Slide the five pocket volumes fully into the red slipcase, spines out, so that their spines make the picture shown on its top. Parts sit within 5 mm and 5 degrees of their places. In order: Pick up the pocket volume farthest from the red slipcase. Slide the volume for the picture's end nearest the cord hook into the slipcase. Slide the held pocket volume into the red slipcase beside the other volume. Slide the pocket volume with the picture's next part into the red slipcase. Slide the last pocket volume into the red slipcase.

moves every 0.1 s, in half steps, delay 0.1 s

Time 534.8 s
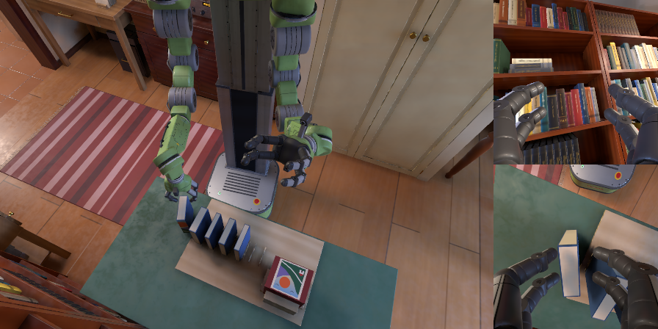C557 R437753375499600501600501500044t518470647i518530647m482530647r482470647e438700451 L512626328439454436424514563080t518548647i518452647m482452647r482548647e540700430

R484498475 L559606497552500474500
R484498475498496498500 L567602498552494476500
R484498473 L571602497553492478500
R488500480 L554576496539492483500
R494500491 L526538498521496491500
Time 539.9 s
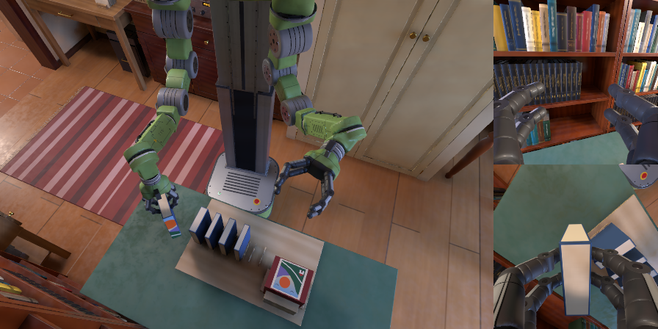C557 R427726353503599484586505550027t518479646i518522646m482522646r482479646e433686436 L528654326437500423423500563080t518548647i518452647m482452647r482548647e545697435

R543392444479450505500
R553392450479452507500
R560396454479454507500e520444471 Le500502498
R567396459479456507500
R572396466479458507500
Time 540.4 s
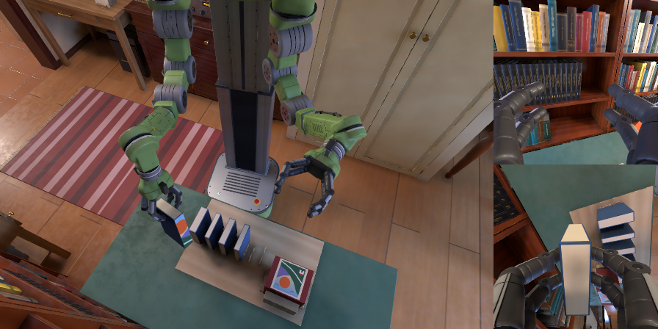C557 R441699339508595469557521580027t518479646i518522646m482522646r482479646e438671428 L528654327437500422422500563080t518548647i518452647m482452647r482548647e545697435

R574398472479458509500
R575396476479460509500
R577396479479460509500
R579396485477460509500
R575396488477460509500
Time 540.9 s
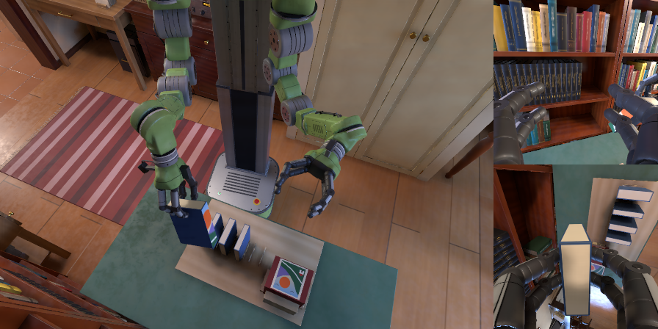C557 R461673330514589457522539589027t518479646i518522646m482522646r482479646e446657422 L528654327437500422422500563080t518548647i518452647m482452647r482548647e545697435

R574394492478460511500
R571390495476462511500
R567388500476462511500
R562386505474460512500
R557382508472460514500
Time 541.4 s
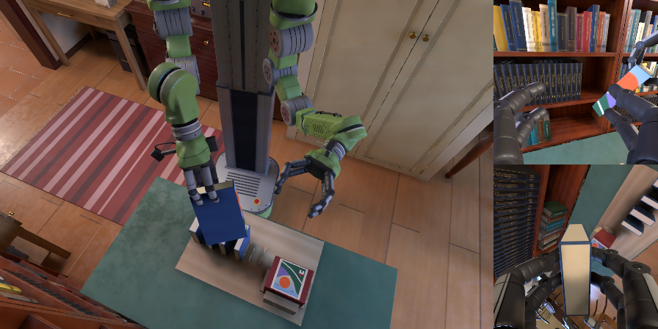C557 R480646328522582447486556582027t518479646i518522646m482522646r482479646e454641420 L528654327437500422422500563080t518548647i518452647m482452647r482548647e545697435

R552380513472460514500
R545376517471460517500
R536376523471460517500
R531374528469460517500
R525374531467460517500
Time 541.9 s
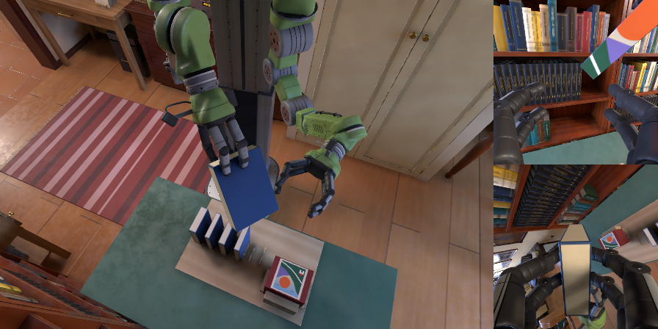C557 R493615330531572438451568555027t518479646i518522646m482522646r482479646e458623421 L528654327437500422422500563080t518548647i518452647m482452647r482548647e545697435

R522372536467460517500
R515392533470466515500
R507438521483482508500
R500480508494494501500
hold
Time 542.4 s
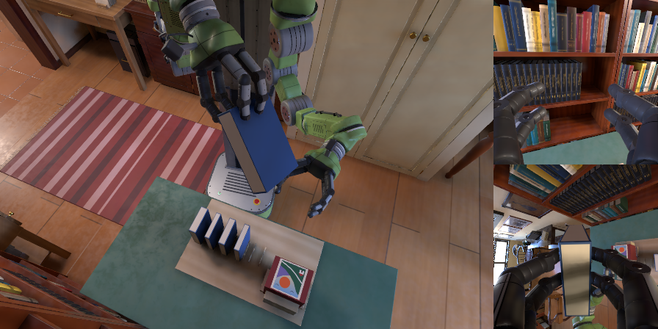C557 R498591336540563434431569524027t518479646i518522646m482522646r482479646e458612423 L528654327437500423423500563080t518548647i518452647m482452647r482548647e545697435

R497498503
hold
hold
R496494509
R496496511498500498500
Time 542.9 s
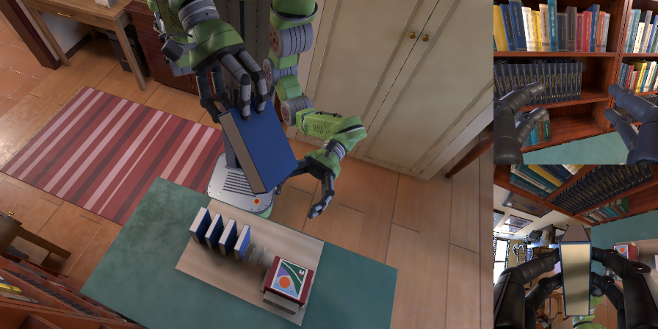C557 R498591336540563434432569524027t518479646i518522646m482522646r482479646e458612423 L528654326437500423423500563080t518548647i518452647m482452647r482548647e545697435

hold
R497498505
hold
hold
B496504500
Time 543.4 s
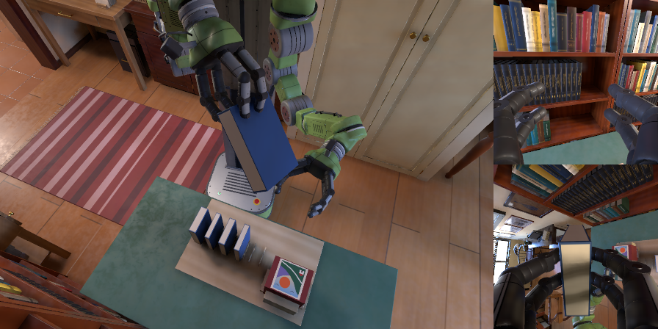C557 R498591336541563433432569524027t518479646i518522646m482522646r482479646e458613423 L528654327437500423423500563080t518548647i518452647m482452647r482548647e545697435

B487511500
B477520500
B467528501
B459535501
B453540501
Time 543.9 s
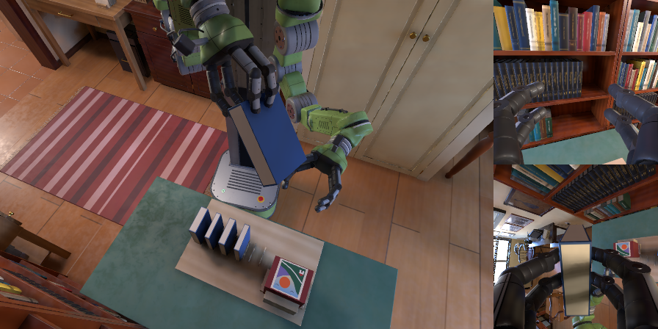C557 R507591343541562434432570524027t518479646i518522646m482522646r482479646e472613434 L538654334437501422422500563080t518548647i518452647m482452647r482548647e558697445

B451543501
B451542501
B454539501
B460534500
B468528500
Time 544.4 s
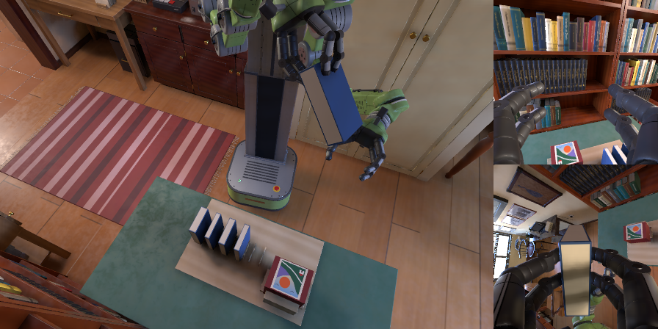C557 R538591364541563434431569523027t518479646i518522646m482522646r482479646e498613451 L568654354437500422422500563080t518548647i518452647m482452647r482548647e585697463

B477520500
B488510501
hold
hold
hold
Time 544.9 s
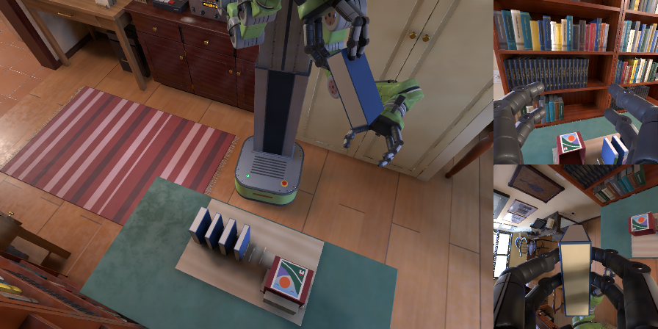C557 R546591370541562433432569523027t518479646i518522646m482522646r482479646e505613456 L576654360437500422422500563080t518548647i518452647m482452647r482548647e591697468

hold
hold
hold
hold
hold
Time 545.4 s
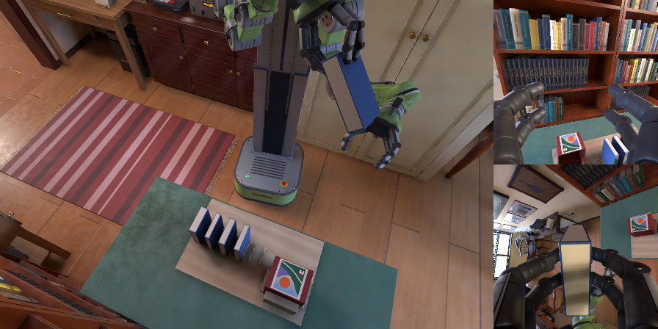C557 R546591369541563433432569523027t518479646i518522646m482522646r482479646e505613456 L576654360437500422422500563080t518548647i518452647m482452647r482548647e591697468

hold
R490498500
R495500503 L497500503
R500502508e502504500 L501504506e502506498
R502508510e502510500 L502510508e502514498
